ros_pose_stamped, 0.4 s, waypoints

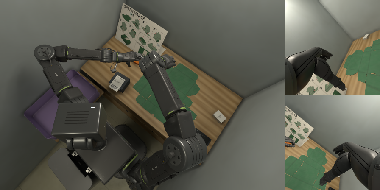R 474 44 557, 0 0 -100, 100 0 0, 81, tips 13 -10 103, 18 89 104, 3 90 105, -11 90 102, -24 88 86. L 495 242 326, 37 -24 -90, -73 52 -45, 81, tips 13 10 103, 18 -89 104, 3 -90 105, -11 -90 102, -24 -88 86. Base. Camera 157 -136 1223, 23 22 -95, 70 -71 1
right_pose: {position: {x: 0.4736, y: 0.0442, z: 0.5573}, orientation: {x: -0.707, y: -0.707, z: 0.002, w: 0.001}}
right_gripper: {position: 0.0806}
right_thumb: {thumb_x: 0.0125, thumb_y: -0.0104, thumb_z: 0.1033}
right_index: {index_x: 0.0178, index_y: 0.0890, index_z: 0.1043}
right_middle: {middle_x: 0.0033, middle_y: 0.0896, middle_z: 0.1053}
right_ring: {ring_x: -0.0106, ring_y: 0.0899, ring_z: 0.1022}
right_little: {little_x: -0.0237, little_y: 0.0878, little_z: 0.0858}
left_pose: {position: {x: 0.4948, y: 0.2423, z: 0.3262}, orientation: {x: -0.447, y: 0.865, z: -0.199, w: 0.114}}
left_gripper: {position: 0.0806}
left_thumb: {thumb_x: 0.0126, thumb_y: 0.0104, thumb_z: 0.1033}
left_index: {index_x: 0.0177, index_y: -0.0891, index_z: 0.1042}
left_middle: {middle_x: 0.0033, middle_y: -0.0896, middle_z: 0.1052}
left_ring: {ring_x: -0.0105, ring_y: -0.0901, ring_z: 0.1021}
left_little: {little_x: -0.0236, little_y: -0.0879, little_z: 0.0857}
base: {forward: 0.0000, left: 0.0000, turn_left: 0.000}

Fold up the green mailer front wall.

right_pose: {position: {x: 0.4722, y: 0.0443, z: 0.5578}, orientation: {x: -0.707, y: -0.707, z: 0.001, w: 0.000}}
left_pose: {position: {x: 0.4936, y: 0.2425, z: 0.3266}, orientation: {x: -0.447, y: 0.865, z: -0.199, w: 0.114}}
base: {forward: 0.0260, left: 0.0047, turn_left: 0.006}
